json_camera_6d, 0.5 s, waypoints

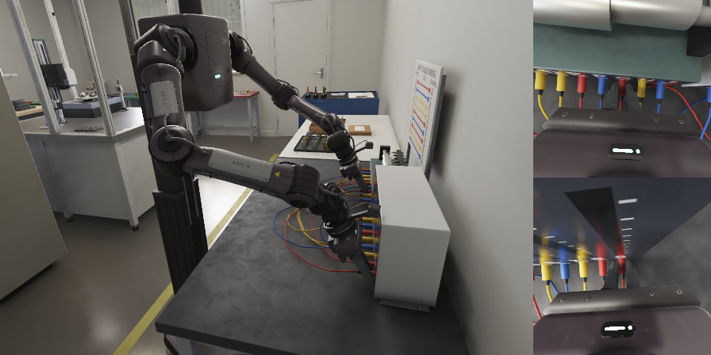R 240 222 736, 52 83 20, -28 39 -88, 12. L 367 43 1142, 53 83 20, -27 39 -88, 12. Base. Camera 551, -5 -92 -39
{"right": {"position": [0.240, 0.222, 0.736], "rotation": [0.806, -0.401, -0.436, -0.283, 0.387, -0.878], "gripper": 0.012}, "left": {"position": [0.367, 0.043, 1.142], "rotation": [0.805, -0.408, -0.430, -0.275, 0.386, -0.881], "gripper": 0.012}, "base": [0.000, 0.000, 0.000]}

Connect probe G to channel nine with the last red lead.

{"right": {"position": [0.240, 0.221, 0.735], "rotation": [0.802, -0.405, -0.439, -0.283, 0.390, -0.876], "gripper": 0.024}, "left": {"position": [0.367, 0.043, 1.142], "rotation": [0.806, -0.406, -0.431, -0.275, 0.387, -0.880], "gripper": 0.024}, "base": [0.000, 0.000, 0.000]}
